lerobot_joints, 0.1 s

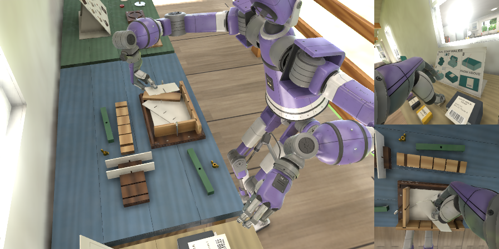R joints 102 38 -70 74 96 -106 75, 496 -157 156, -66 50 -56, 43 -35 -83, 0, tips 15 38 124, 24 52 125, 7 54 125, -10 40 60. L joints 121 108 -99 120 34 -47 89, 458 528 226, 56 0 -83, -58 -71 -39, 40, tips 15 -19 125, 23 -74 125, 6 -74 125, -10 -40 66. Torso joints 455. Base. Camera 749 875 946, -26 -68 -69, -93 37 0
{"right_j1.pos": 101.6, "right_j2.pos": 37.9, "right_j3.pos": -69.7, "right_j4.pos": 73.9, "right_j5.pos": 96.0, "right_j6.pos": -106.3, "right_j7.pos": 75.3, "right_grip.pos": 0, "right_thumb_x.pos": 15.0, "right_thumb_y.pos": 38.3, "right_thumb_z.pos": 123.6, "right_index_x.pos": 23.9, "right_index_y.pos": 51.8, "right_index_z.pos": 125.0, "right_middle_x.pos": 6.7, "right_middle_y.pos": 53.8, "right_middle_z.pos": 124.5, "right_ring_x.pos": -10.0, "right_ring_y.pos": 40.0, "right_ring_z.pos": 60.0, "left_j1.pos": 121.4, "left_j2.pos": 107.6, "left_j3.pos": -98.5, "left_j4.pos": 120.0, "left_j5.pos": 33.8, "left_j6.pos": -47.0, "left_j7.pos": 89.4, "left_grip.pos": 41, "left_thumb_x.pos": 14.9, "left_thumb_y.pos": -19.4, "left_thumb_z.pos": 124.5, "left_index_x.pos": 23.4, "left_index_y.pos": -73.8, "left_index_z.pos": 125.2, "left_middle_x.pos": 6.4, "left_middle_y.pos": -74.1, "left_middle_z.pos": 125.4, "left_ring_x.pos": -9.6, "left_ring_y.pos": -39.8, "left_ring_z.pos": 66.1, "t1.pos": 454.7, "forward.pos": 0.0, "left.pos": 0.0, "turn_left.pos": 0.0}

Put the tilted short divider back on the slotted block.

{"right_j1.pos": 107.8, "right_j2.pos": 31.6, "right_j3.pos": -77.8, "right_j4.pos": 69.6, "right_j5.pos": 95.6, "right_j6.pos": -106.2, "right_j7.pos": 69.2, "right_grip.pos": 0, "right_thumb_x.pos": 16.4, "right_thumb_y.pos": 49.9, "right_thumb_z.pos": 119.5, "right_index_x.pos": 22.1, "right_index_y.pos": 45.7, "right_index_z.pos": 122.6, "right_middle_x.pos": 6.1, "right_middle_y.pos": 49.0, "right_middle_z.pos": 122.2, "right_ring_x.pos": -10.0, "right_ring_y.pos": 40.2, "right_ring_z.pos": 60.0, "left_j1.pos": 121.4, "left_j2.pos": 107.6, "left_j3.pos": -98.6, "left_j4.pos": 120.0, "left_j5.pos": 33.8, "left_j6.pos": -46.9, "left_j7.pos": 89.4, "left_grip.pos": 41, "left_thumb_x.pos": 14.9, "left_thumb_y.pos": -19.5, "left_thumb_z.pos": 124.5, "left_index_x.pos": 23.4, "left_index_y.pos": -73.9, "left_index_z.pos": 125.2, "left_middle_x.pos": 6.3, "left_middle_y.pos": -74.1, "left_middle_z.pos": 125.3, "left_ring_x.pos": -9.6, "left_ring_y.pos": -39.9, "left_ring_z.pos": 66.1, "t1.pos": 455.1, "forward.pos": 0.1, "left.pos": 0.1, "turn_left.pos": 0.0}
